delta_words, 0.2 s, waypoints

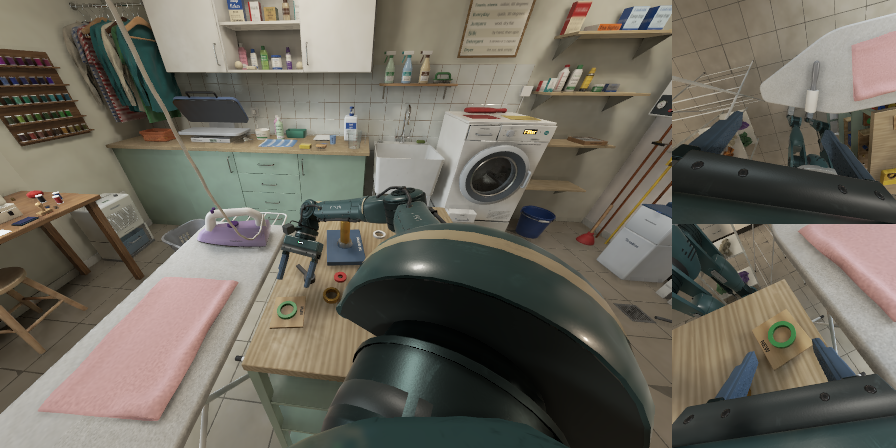R -123 491 456, -25 71 -66, -94 -1 35, 76. L -515 138 -149, 0 100 0, 53 0 85, 110. Base. Head -58 33. Camera 565, 0 55 84, 100 0 0

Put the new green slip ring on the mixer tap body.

R left 5 down 21 near 25 L right 0
